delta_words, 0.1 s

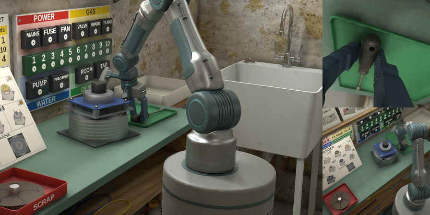R -82 609 2019, 15 96 25, -86 0 52, 32. Base. Camera 632, 1 27 96, 100 -4 0

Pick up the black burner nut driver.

R up 4 tipaway 0 close 32 B500500500
